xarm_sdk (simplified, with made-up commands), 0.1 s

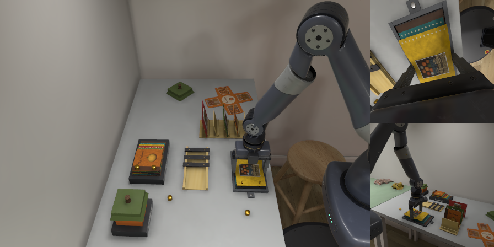R 399 -112 32, 0 0 -100, -100 -9 0, 97. Base. Camera 475 604 869, 15 -74 -66, -99 -16 -5
arm.set_servo_cartesian([398.8, -112.2, 31.8, 180.0, -0.2, -84.8])
arm.set_gripper_position(750)
base.move(0.0, 0.0, 0.0)

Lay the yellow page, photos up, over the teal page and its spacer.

arm.set_servo_cartesian([399.5, -112.0, 26.9, 180.0, -0.2, -84.8])
arm.set_gripper_position(747)
